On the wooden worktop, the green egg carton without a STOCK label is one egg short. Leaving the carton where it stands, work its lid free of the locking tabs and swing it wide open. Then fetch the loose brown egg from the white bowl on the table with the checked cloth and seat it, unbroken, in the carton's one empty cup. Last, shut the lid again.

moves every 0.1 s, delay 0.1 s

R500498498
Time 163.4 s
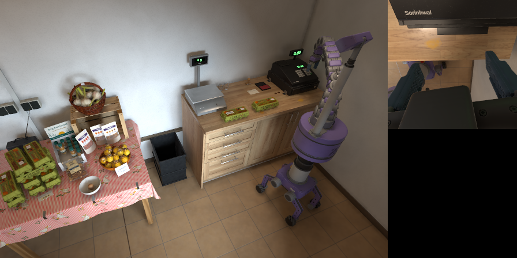C542 R781766745500600499585500552094e772693688

B496502498
B487507493
B476513487
R498496495 B465520482
B456525478
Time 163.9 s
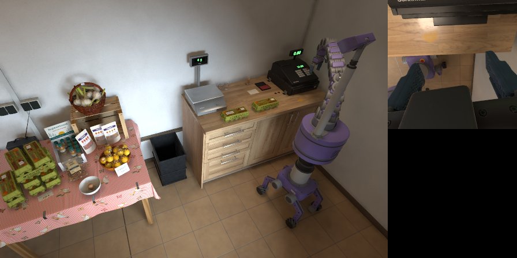C542 R786767736500600499587501550094e774693681

B450529475
B448530473
B449528473
B453525475
B459522479
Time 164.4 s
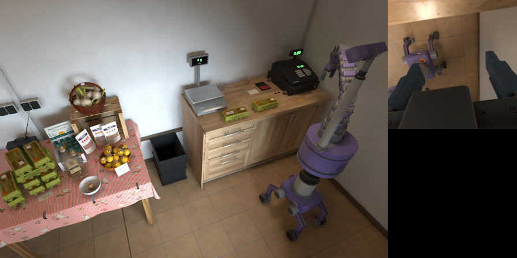C542 R800766700500600499591500541094e783692648

B468517483
B480511489
B492504496
hold
hold
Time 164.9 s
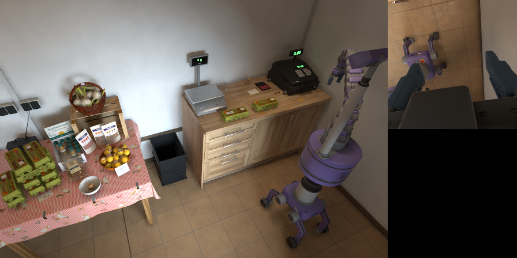C542 R805766685500600499593500537094e789694631

hold
hold
hold
hold
R486503497502503502460
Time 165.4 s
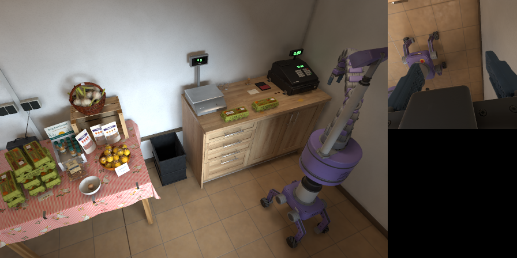C542 R807767685500600499593501537094e788694631

R472510497504507505460
R457516495505511508460
R448518496507514510460
R444521496508515512460
R443521496508516512466
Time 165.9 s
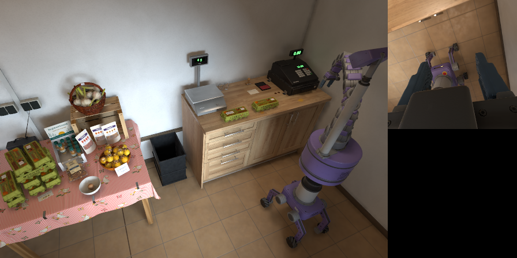C542 R786775684487599510597511520062e779689627

R441523496508517513500e473502489
R438523497509518514500e474504489
R438524497510519514500
R437524497510519514500
R447519497508516512500
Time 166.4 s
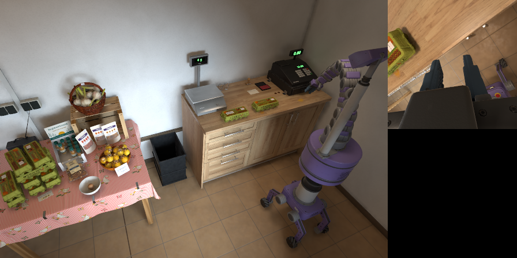C542 R753789683470589534593535490033e766690620

R460514496506512509500
R469511498506510508500
R470511498505510507500
R471511498505509506500
R472511497504508506500
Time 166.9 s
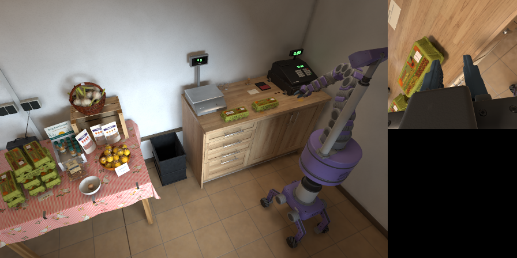C542 R732798682466579550582551475033e768698617

R473510496504508506500
R474509497504508506500e512539496
R473510498504508506500e505540497
R468513498505510507500e497546498
R462515497506511508500
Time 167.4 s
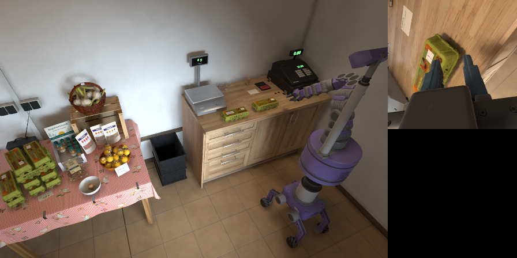C542 R717804682466571561571563467033e775718615

R461515497507512509500
R466515498509512512500
R469517497511511515500
R478517497513509518500
R489517497514508521500e494552508
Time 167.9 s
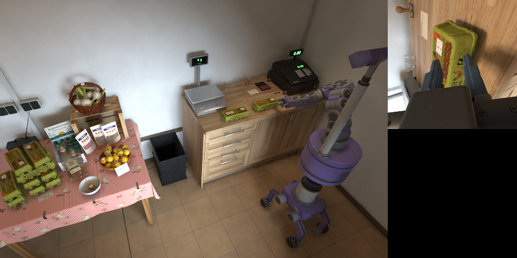C542 R698814681467552579546582465033e764740618

R497515497514507522500e494547510
R499513496514505521500e488543513
R500510496512504517500e483534513
R499506496509503512500e482526509
R499503497506502507500e487516505
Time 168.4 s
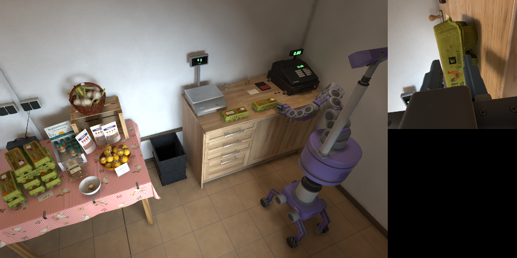C542 R697822680463519591510598484033e759764624

hold
hold
hold
hold
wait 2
R501497499
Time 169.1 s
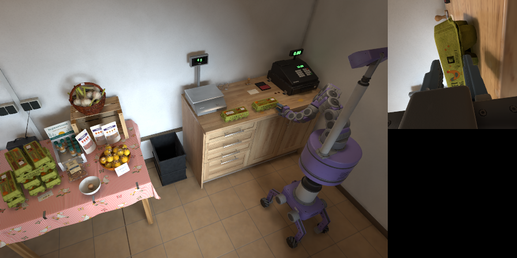C542 R697823679464514592506599487033e756768625

hold
hold
R500499500
R496502503501499501500
R491504506503499501500
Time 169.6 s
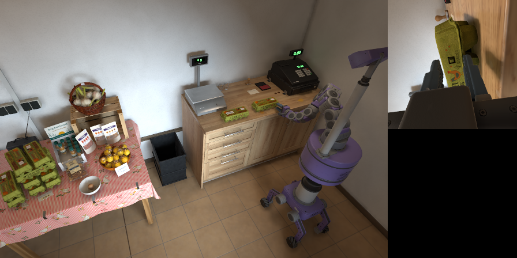C542 R697823680463514592505599487033e756768625

R489505508503499501500
R491504508
R494501506501500501500e484500504
R497499504
hold
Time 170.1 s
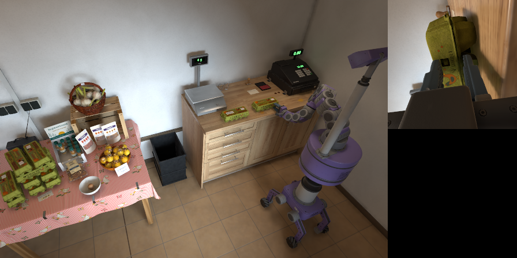C542 R692825684462510592504600491033e748770627

hold
R501499500500500500495
hold
R500499499500500500495
hold
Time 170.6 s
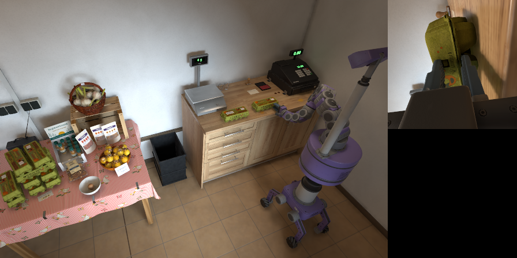C542 R692826685462510592504600491025e747770627

R500499499500500500495
hold
R501500500499500500495
hold
R500501500500500499495
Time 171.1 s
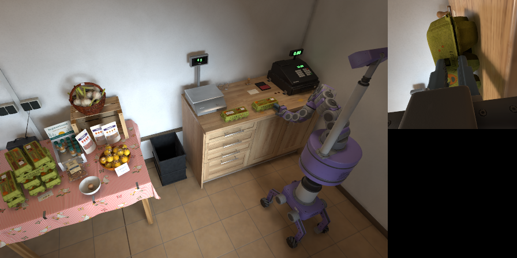C542 R692825684462509592503600491019e747770627

hold
R500502499499500500495
hold
hold
hold
R500502500
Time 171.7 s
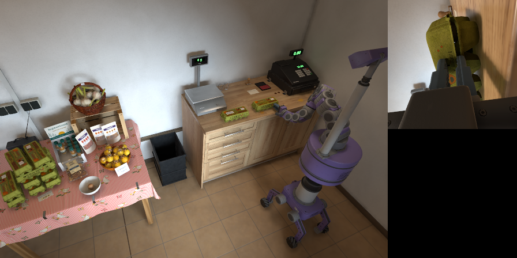C542 R692825684462508592503600492015e746770627

hold
hold
R500501500
R500500500
hold
hold
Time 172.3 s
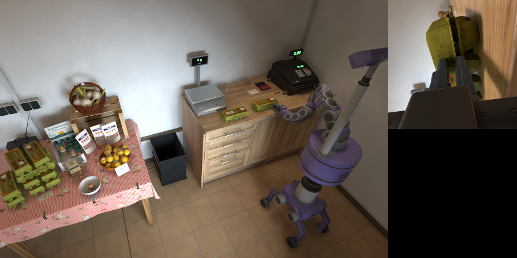C542 R692824685462509592504600492014e747769627

R497497499499500500493
R493493498498501500504
R488492496498501499500
R486490496498500499518
R487484499497500499500e489481500
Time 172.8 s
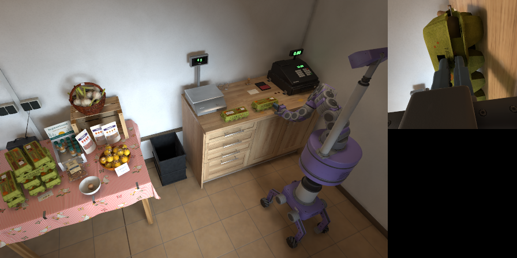C542 R689823684463511592504599490014e744767627

R490478505496500498505e490470502
R493473512494500497500e493461502
R494472518492500497504e495459500
R493473525490500497500e490453501
R493475531489500496500e485454502
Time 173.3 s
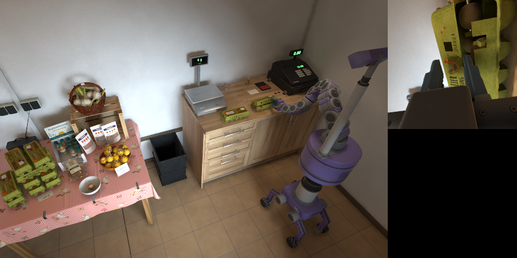C542 R683811689464521591508598480033e741750627

R493480537489500495500
R490487538487500495504
R490492539487500495500
R492500539488500495500
R492508540488500495500
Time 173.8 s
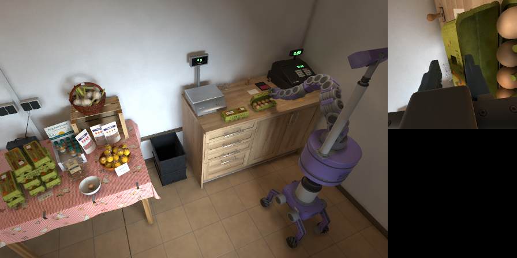C542 R679803709467544583517590459037e729730629

R492512537488501495500
R495511525491501496500
R497509512495500498500
R501505509497500498500
R501504509497500498500
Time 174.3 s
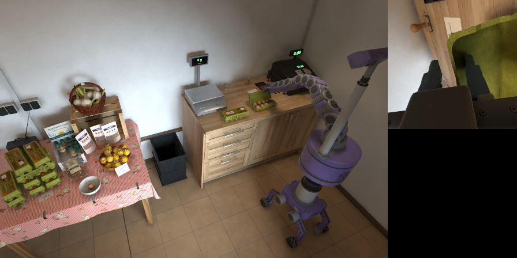C542 R675809726471561574522579443037e713731637

R501509507497499499500
R499509506497499500500
R498508505496499499500
R500515507494500497500
R500523510492501496500
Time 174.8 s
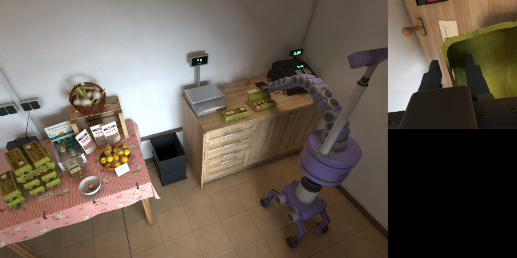C542 R674813730471566569525575439037e709732643

R500528511492501496500
R501525507494501497500
R500513501497500499500
R500503500499500500500
hold
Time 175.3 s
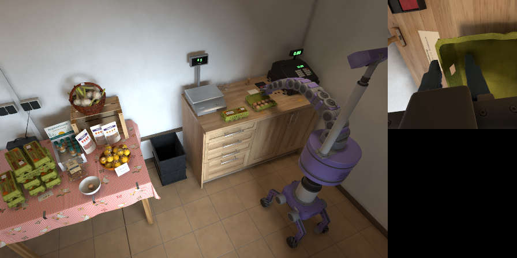C542 R673825734476575561528566430037e707744648

hold
hold
R502497498
R504489491
R507479483500499500540
R510470471499495497540
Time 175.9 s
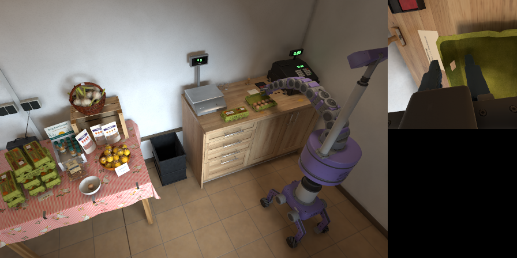C542 R674823731475575561528566430038e707741647

R514469461497490494540
R514473457496483491540
R512481456495477489534
R510487457494474488500
R510489457493474487500
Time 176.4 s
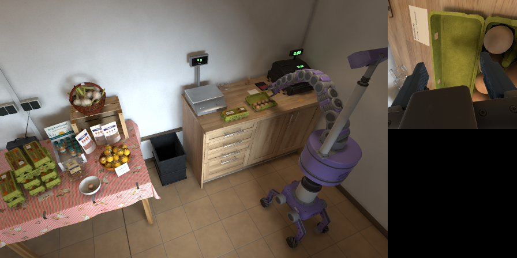C542 R680810710471582549556556440083e716719638

R511487459493474487500
R511488459493474487500
R511488460494474487500
R512487460494474487500
R513488458493474486500
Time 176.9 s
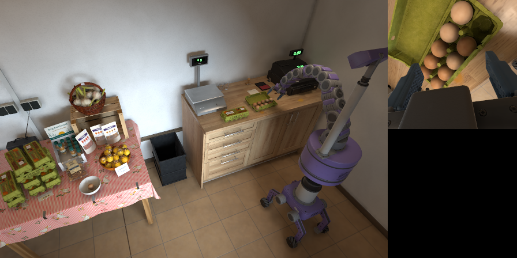C542 R686804688474593526590533472094e722706631

R513488459494474486500
R513487459494474487500
R513487458493474487500
R513487461494476488500
R512488465495479489500
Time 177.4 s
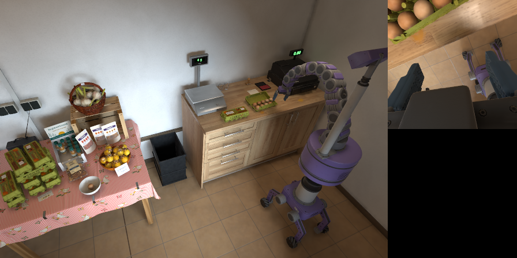C542 R693797665490599507598509516094e721696623

R510490472496484491500
R507494480496489494500
R504496490497494497500
R502498496
hold
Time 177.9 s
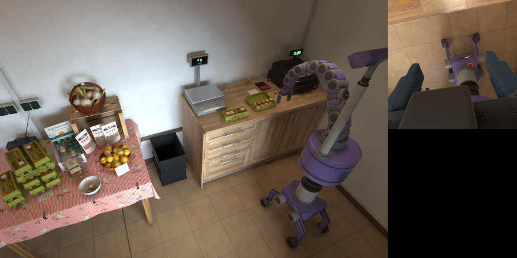C542 R696794655500600500593500537094e719690616

R501499499
hold
B501501500
B501504501
B502509503
B503513504
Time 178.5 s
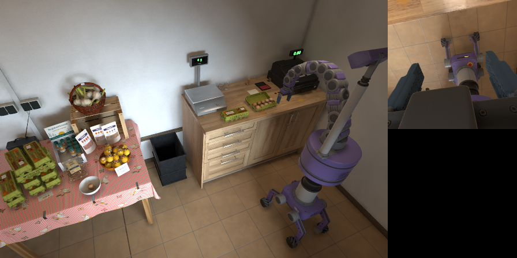C542 R696794655500600500593500537094e718690616

B504517504
B505520505
B506523506
B507526507
B508530508
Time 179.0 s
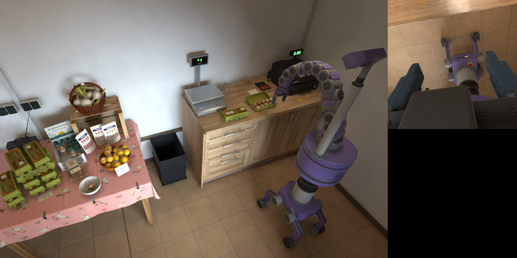C542 R683794652500600500592500539094e706690614

B509533509
B509536509
B510539510
B510543511
B511546512
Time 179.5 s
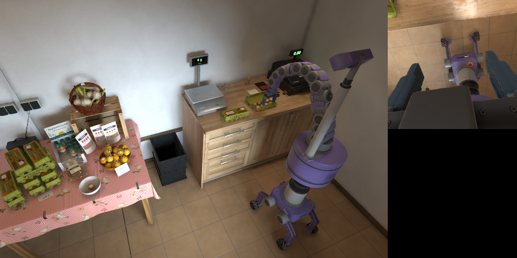C542 R660794647500600500591500542094e684690610

B512548513
B513551513
B513553514
B514556515
B514558515
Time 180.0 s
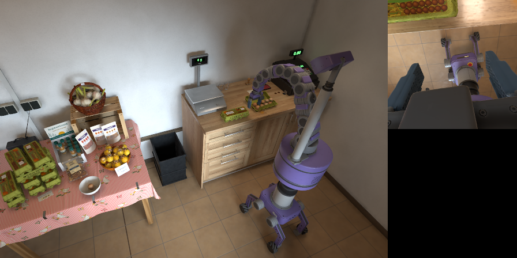C542 R627794638500600500589500547094e652690602

B515560516
B515562517
B516565517
B516566517
B516567517
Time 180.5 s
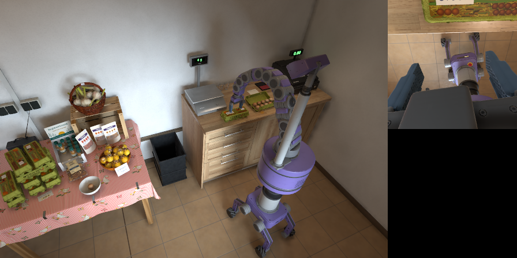C542 R586794625500600500585500552094e613690590

B517569518
B517570518
B517571519
B517571519
B518572519
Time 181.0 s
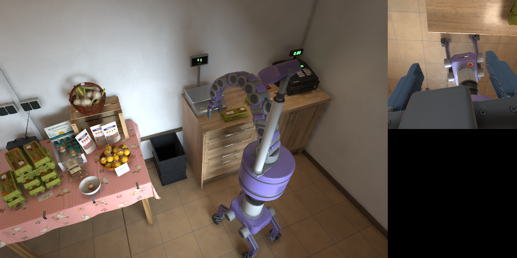C542 R541794606500600500582500558094e571690574

B518572519
B518573519
B517573519
B517573519
B518572519
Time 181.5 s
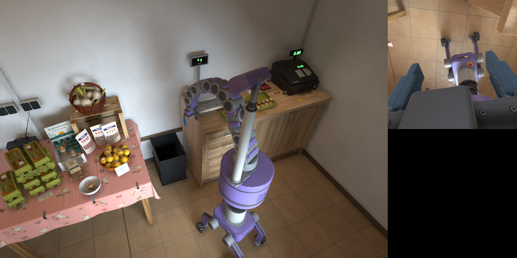C542 R495794584500600500577500564094e527690553

B518572519
B517571519
B517571518
B517570518
B516568518
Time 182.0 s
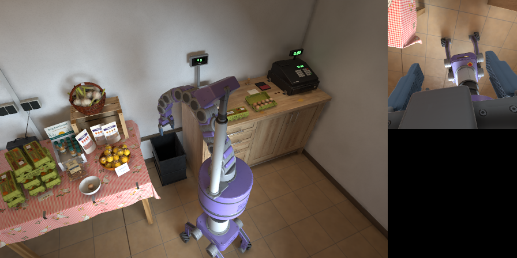C542 R451794558500600500572500569094e486690530

B516567518
B516565517
B516563516
B515562516
B515560516
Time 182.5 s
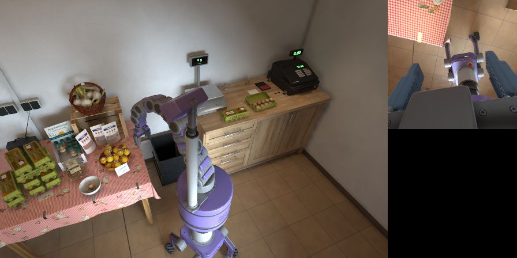C542 R412794531500600500568500574094e449690506

B514558515
B513555515
B513553514
B513550513
B512547512
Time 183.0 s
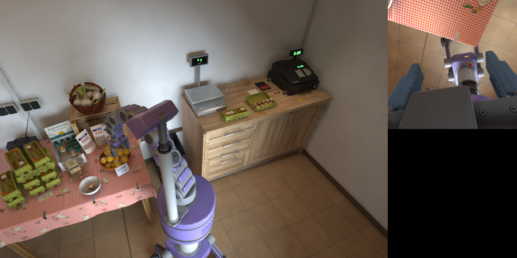C542 R381794506500600500563500578094e419690484

B511545512
B510542511
B509539510
B509535509
B509532509
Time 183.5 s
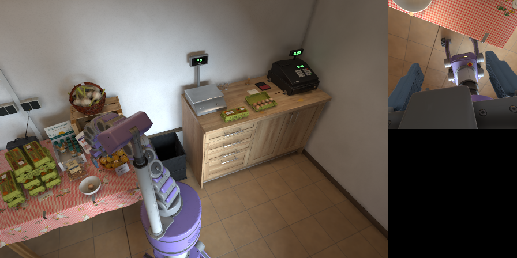C542 R357794486500600500560500580094e397690465

B507529508
B506526507
B506522506
B505518505
B504515504
